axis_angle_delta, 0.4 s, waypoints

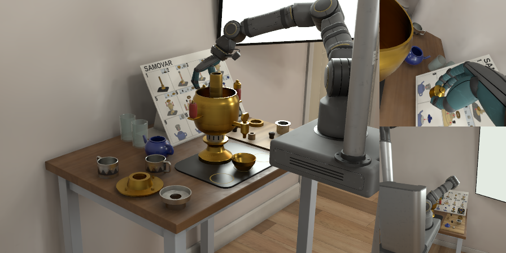R 571 9 198, 0 -1 -100, 65 76 -1, 17, tips 13 25 104, 21 55 105, 5 54 105. Base. Camera -634 1365 730, 64 -68 -35, -73 -68 -1

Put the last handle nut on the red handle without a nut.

position: -1.6 11.3 5.8; rotation: 0.03 -0.04 -1.00 7.5; gripper: 0.2; thumb: 0.1 1.3 -0.4; index: -0.1 -0.7 -0.2; middle: -0.1 -0.6 -0.2
